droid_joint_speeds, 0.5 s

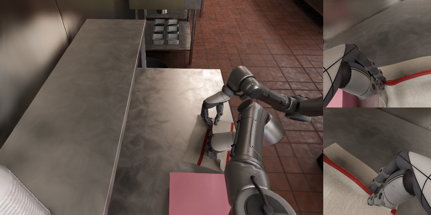R joints -12 39 19 137 53 -88 26, 421 -427 45, -6 27 -96, 100 -5 -7, 9, tips 16 34 137, 24 56 135, 7 62 137, -11 58 131. L joints 93 3 -81 96 -131 86 -61, 437 -248 88, 1 -21 -98, -100 0 -1, 0, tips 18 -48 133, 26 -60 137, 6 -54 135, -11 -52 131. Torso joints 750. Camera 616 230 787, 3 -71 -71, -100 -4 0

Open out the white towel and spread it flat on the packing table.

[-0.01, 0.00, 0.01, 0.00, 0.00, 0.01, -0.01, 0.98, 0.002, 0.013, -0.004, 0.002, 0.010, 0.002, -0.002, -0.002, -0.004, 0.000, 0.006, 0.000, 0.00, 0.00, 0.00, 0.00, 0.00, 0.00, 0.00, 1.00, 0.000, 0.000, 0.000, 0.000, 0.000, 0.000, 0.000, 0.000, 0.000, 0.000, 0.000, 0.000, 0.000]
